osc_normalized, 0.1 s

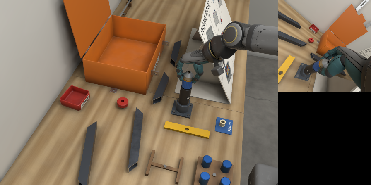R 411 -240 1002, -1 0 -100, 95 -33 -1, 23, tips 9 22 104, 20 57 105, 5 58 105. Base. Camera 389 435 1608, 17 -68 -71, -96 -27 3

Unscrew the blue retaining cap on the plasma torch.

[0.000, 0.000, 0.000, 0.000, 0.000, 0.183, 0.80, 0.000, 0.000, 0.000, 0.000, 0.000, 0.000, 0.000, 0.000, 0.000, 0.000, 0.000, 0.000]
